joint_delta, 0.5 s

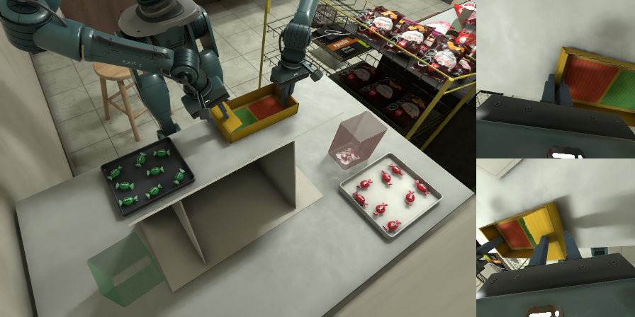R joints 80 37 -104 95 89 -51 66, 472 -90 55, 6 35 -94, -16 -92 -35, 31. L joints 69 32 -91 84 -107 77 51, 490 151 24, 0 0 -100, -6 -100 0, 6. Torso joints 427. Base. Camera 971 -383 652, -48 35 -81, 58 82 1

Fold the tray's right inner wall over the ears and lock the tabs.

R511413472437480421486490 L495497498494499494500499
